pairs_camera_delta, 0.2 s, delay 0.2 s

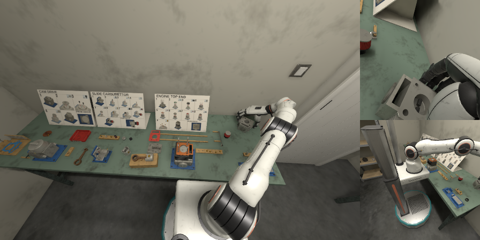R 555 22 1008, -1 65 76, -79 -47 40, 111, tips 22 0 177, 30 133 178, 6 133 178, -18 127 172, -40 147 146. Base. Head 3 49. Camera 1634, 0 -65 -76

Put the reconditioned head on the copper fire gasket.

position x=+0 y=-2 z=-2 rotation rx=+0.0 ry=+0.0 rz=+0.1 grip=-16 thumb thumb_x=+1 thumb_y=+33 thumb_z=+0 index index_x=-1 index_y=-17 index_z=+1 middle middle_x=+0 middle_y=-11 middle_z=-1 ring ring_x=+0 ring_y=+2 ring_z=+0 little little_x=+0 little_y=-1 little_z=+1 | base forward=+0 left=+0 turn_left=+0.0
